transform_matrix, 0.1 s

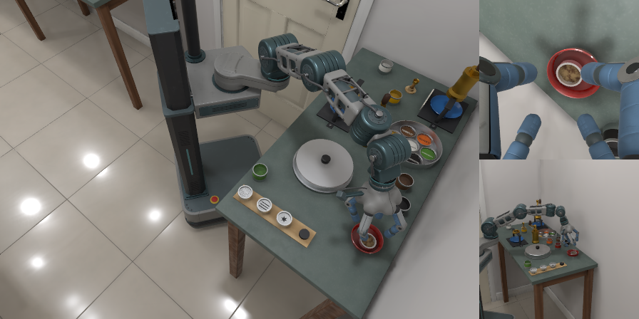R 301 -689 115, 6 -32 -94, 81 56 -14, 70, tips 0 -45 157, 45 0 157, 0 44 157, -45 0 157. Base. Camera -151 -918 959, 14 52 -84, 97 -24 2
matrix: -0.577 0.814 0.060 0.301 0.760 0.563 -0.324 -0.689 -0.298 -0.141 -0.944 0.115; gripper: 0.070; thumb: 0.000 -0.045 0.157; index: 0.045 0.000 0.157; middle: 0.000 0.044 0.157; ring: -0.045 0.000 0.157
base: 0.000 0.000 0.000

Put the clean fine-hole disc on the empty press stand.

matrix: -0.523 0.852 0.035 0.264 0.764 0.486 -0.425 -0.660 -0.379 -0.195 -0.905 0.153; gripper: 0.072; index: 0.044 0.000 0.157; middle: 0.000 0.045 0.157; ring: -0.046 0.000 0.157
